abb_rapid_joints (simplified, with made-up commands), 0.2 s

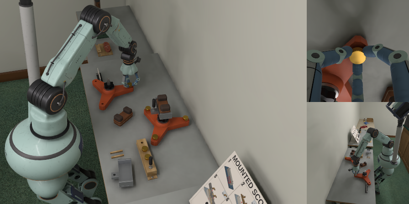R joints -40 44 95 -8 35 127, 391 352 54, 1 1 -100, 16 -99 0, 21, tips 0 -19 144, 16 8 144, -16 9 144. Torso joints 284. Base. Camera 97 -1091 1237, 21 71 -67, 96 -28 1
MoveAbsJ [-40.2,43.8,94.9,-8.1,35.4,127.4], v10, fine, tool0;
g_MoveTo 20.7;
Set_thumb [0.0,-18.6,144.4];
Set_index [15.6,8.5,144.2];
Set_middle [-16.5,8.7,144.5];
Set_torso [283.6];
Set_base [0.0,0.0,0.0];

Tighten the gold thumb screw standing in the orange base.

MoveAbsJ [-40.1,43.8,94.8,-7.6,35.9,154.0], v10, fine, tool0;
g_MoveTo 5.7;
Set_thumb [0.0,-9.0,139.9];
Set_index [3.2,4.0,138.8];
Set_middle [-3.5,0.7,137.0];
